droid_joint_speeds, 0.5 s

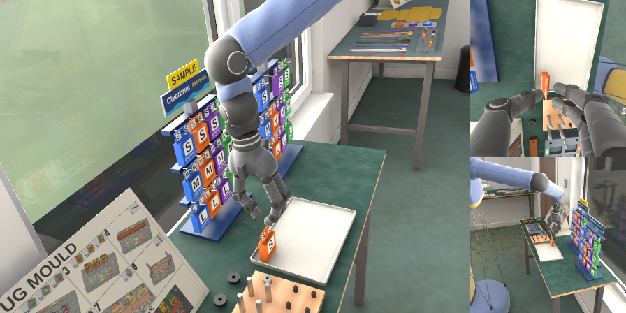R joints 81 21 -109 87 -70 -1 -31, 736 -54 134, -12 0 -99, -98 -13 12, 17, tips 0 -20 176, 15 19 178, -15 19 178. Torso joints 914. Base. Camera 324 494 692, 57 -65 -50, -80 -59 -13

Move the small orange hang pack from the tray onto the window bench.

[-0.01, -0.02, 0.00, -0.02, -0.01, 0.01, -0.01, 0.89, 0.000, 0.000, 0.000, 0.000, 0.000, 0.000, 0.000, 0.000, 0.000, 0.000, 0.000, 0.000, 0.002]
